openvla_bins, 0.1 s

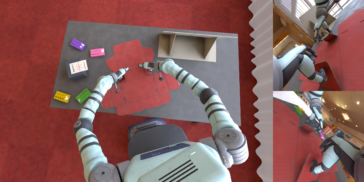R 50 -151 1112, -28 11 95, -91 -35 -23, 29, tips 12 11 90, 13 67 91, 5 37 62. L -78 -117 1106, 22 -2 97, -62 77 16, 29, tips 12 -11 90, 13 -68 91, 5 -37 62. Base. Camera 1886, -2 -21 -98

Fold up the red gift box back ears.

126 130 135 128 129 132 90 128 128 128 128 128 128 128 128 128 130 129 135 129 126 124 90 128 128 128 128 128 128 128 128 128 128 128 128
